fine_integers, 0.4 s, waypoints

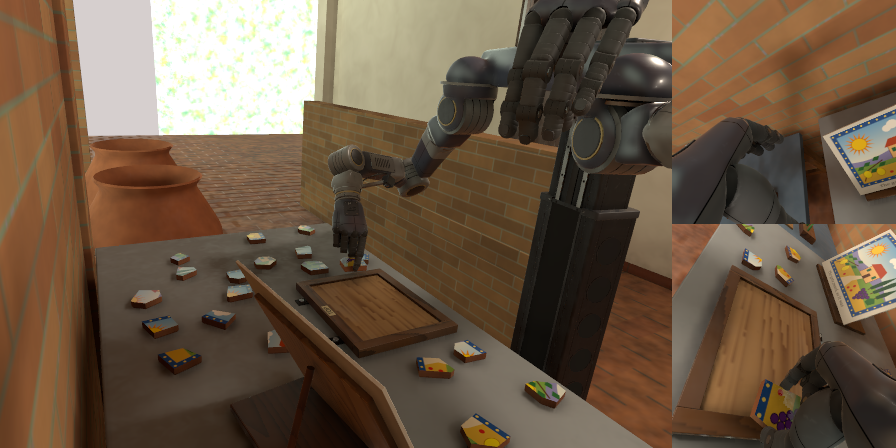R 347 -163 64, 1 0 -100, 16 99 0, 28, tips 16 16 124, 15 73 126, 6 45 63, -10 42 56, -22 42 51. L 402 410 443, 0 0 -100, -87 -50 0, 96, tips 15 12 123, 21 -106 124, 4 -106 125, -13 -107 122, -28 -104 102. Base. Camera 696 745 475, -30 -90 -32, -95 30 6
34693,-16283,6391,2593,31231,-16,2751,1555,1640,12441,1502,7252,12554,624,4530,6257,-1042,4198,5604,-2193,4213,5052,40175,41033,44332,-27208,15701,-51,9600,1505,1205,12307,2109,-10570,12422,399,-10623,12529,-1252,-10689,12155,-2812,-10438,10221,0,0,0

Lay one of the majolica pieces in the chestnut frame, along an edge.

29414,-10850,5176,-459,31397,51,1240,1674,3166,12227,1674,5729,12244,626,4455,6304,-1068,4223,5582,-2155,4211,5041,40183,41056,44294,-27213,15704,-59,9600,1504,1204,12307,2109,-10570,12422,399,-10623,12529,-1252,-10689,12155,-2812,-10438,10221,-11,-19,-1
